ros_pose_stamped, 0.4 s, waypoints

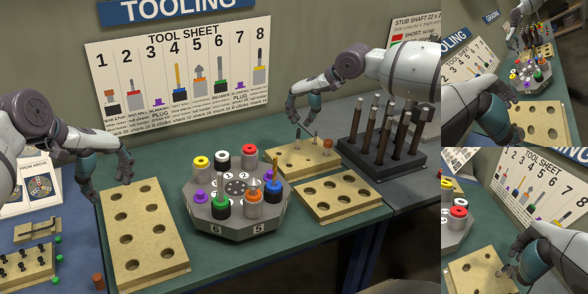R 922 -282 151, 4 3 -100, 87 49 5, 19, tips 22 38 153, 34 77 154, 9 78 154. L 728 332 247, 0 1 -100, -53 85 0, 56, tips 21 -20 153, 34 -96 155, 9 -96 155. Base. Camera 64 318 766, 77 -29 -57, -37 -93 -4
right_pose: {position: {x: 0.9225, y: -0.2821, z: 0.1511}, orientation: {x: 0.502, y: 0.864, z: 0.022, w: 0.013}}
right_gripper: {position: 0.0186}
right_thumb: {thumb_x: 0.0217, thumb_y: 0.0383, thumb_z: 0.1530}
right_index: {index_x: 0.0337, index_y: 0.0768, index_z: 0.1544}
right_middle: {middle_x: 0.0091, middle_y: 0.0778, middle_z: 0.1542}
left_pose: {position: {x: 0.7277, y: 0.3319, z: 0.2470}, orientation: {x: -0.273, y: 0.962, z: 0.003, w: 0.003}}
left_gripper: {position: 0.0560}
left_thumb: {thumb_x: 0.0210, thumb_y: -0.0200, thumb_z: 0.1533}
left_index: {index_x: 0.0340, index_y: -0.0965, index_z: 0.1546}
left_middle: {middle_x: 0.0085, middle_y: -0.0964, middle_z: 0.1549}
base: {forward: 0.0000, left: 0.0000, turn_left: 0.000}

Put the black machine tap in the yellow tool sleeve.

right_pose: {position: {x: 0.9226, y: -0.2820, z: 0.1242}, orientation: {x: 0.503, y: 0.864, z: 0.021, w: 0.018}}
right_thumb: {thumb_x: 0.0214, thumb_y: 0.0386, thumb_z: 0.1530}
right_index: {index_x: 0.0337, index_y: 0.0775, index_z: 0.1545}
right_middle: {middle_x: 0.0091, middle_y: 0.0772, middle_z: 0.1542}
left_pose: {position: {x: 0.7274, y: 0.3323, z: 0.2475}, orientation: {x: -0.273, y: 0.962, z: 0.002, w: 0.003}}
left_thumb: {thumb_x: 0.0209, thumb_y: -0.0203, thumb_z: 0.1533}
left_index: {index_x: 0.0340, index_y: -0.0963, index_z: 0.1546}
left_middle: {middle_x: 0.0085, middle_y: -0.0971, middle_z: 0.1549}
base: {forward: 0.0001, left: 0.0000, turn_left: 0.000}
